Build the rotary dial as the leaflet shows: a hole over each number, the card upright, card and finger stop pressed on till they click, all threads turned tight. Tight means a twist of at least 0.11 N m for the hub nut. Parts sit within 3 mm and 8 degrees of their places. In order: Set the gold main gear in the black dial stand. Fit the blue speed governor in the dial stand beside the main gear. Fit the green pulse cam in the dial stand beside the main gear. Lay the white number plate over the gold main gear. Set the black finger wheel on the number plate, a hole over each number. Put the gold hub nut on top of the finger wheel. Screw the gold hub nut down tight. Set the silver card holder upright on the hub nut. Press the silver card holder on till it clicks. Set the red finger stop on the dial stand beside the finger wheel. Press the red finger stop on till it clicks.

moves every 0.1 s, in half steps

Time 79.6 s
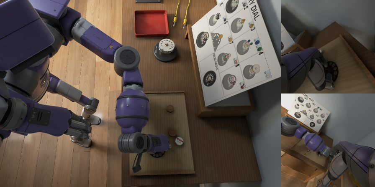C567 R449633283500600500600500495096t515488623i521606624m504606625r487607622e397622225 L518717279500600500402500480013t517474607i518436608m506457572r490460564e487660349

Lt500496499m500500497r500500497
Lm500500497r500500497
hold
L500502500t500498498m500500497r500500497
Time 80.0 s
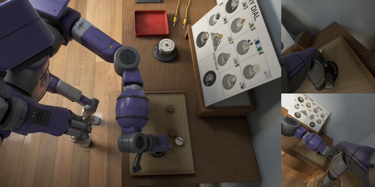C567 R449633283500600500600500495096t515488623i521606624m504606625r487607622e397622225 L518717279500600500402500480013t517474607i517435608m506457569r490460561e487660349

L500496500
L500490500m500500497r500499498
L500482500t500499499
L500480500i501504499m500499499r500498499
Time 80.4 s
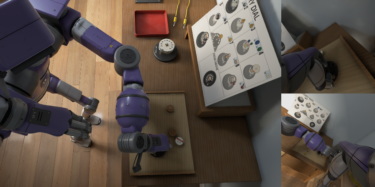C567 R449633283500600500600500495096t515488623i521606624m504606625r487607622e397622225 L518714279500600500402500480013t518474607i517435608m506457566r490459559e487659349

L500480500t499500499m500499501r500499501
L500480500
L500480500t499499499
L500482500
